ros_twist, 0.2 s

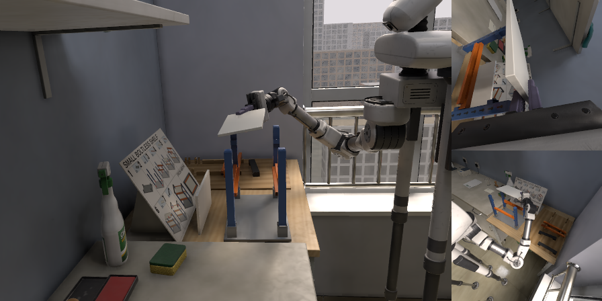R 700 -69 327, 60 79 -14, 17 4 98, 8. Base. Camera 596 1189 579, 12 -95 -28, -99 -11 -5

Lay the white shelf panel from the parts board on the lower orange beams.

twist: {linear: {x: -0.095, y: 0.074, z: -0.083}, angular: {x: 0.10, y: -0.53, z: 0.21}}
gripper: {position: 0.000}
cmd_vel: {linear: {x: 0.000, y: 0.000}, angular: {z: 0.00}}
